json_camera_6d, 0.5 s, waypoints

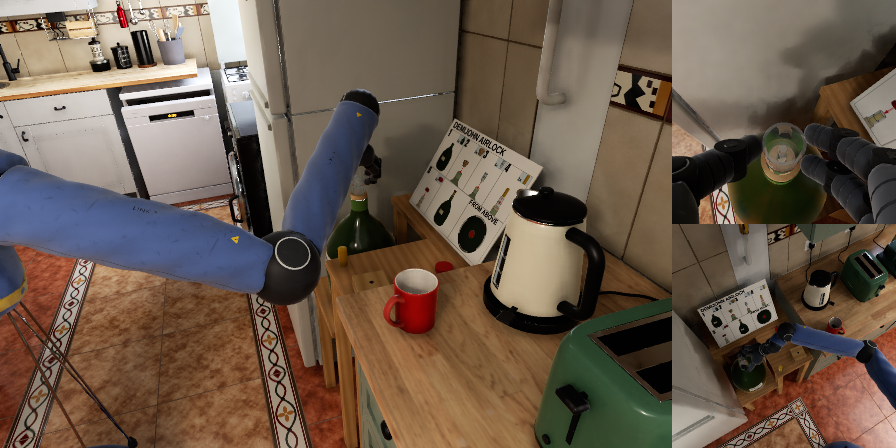R 63 -140 1324, 14 33 93, 99 0 -15, 35, tips 0 -31 177, 15 27 178, -15 27 178. Base. Camera 716, -6 -86 -50
{"arm": {"position": [0.063, -0.140, 1.324], "rotation": [0.051, -0.944, 0.327, 0.989, 0.002, -0.147], "gripper": 0.035, "thumb": [0.000, -0.031, 0.177], "index": [0.015, 0.027, 0.178], "middle": [-0.015, 0.027, 0.178]}, "base": [0.000, 0.000, 0.000]}

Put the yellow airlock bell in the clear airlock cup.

{"arm": {"position": [0.063, -0.139, 1.324], "rotation": [0.052, -0.943, 0.329, 0.989, 0.004, -0.146], "gripper": 0.050, "thumb": [0.000, -0.038, 0.177], "index": [0.015, 0.036, 0.178], "middle": [-0.015, 0.035, 0.178]}, "base": [0.000, 0.001, 0.000]}
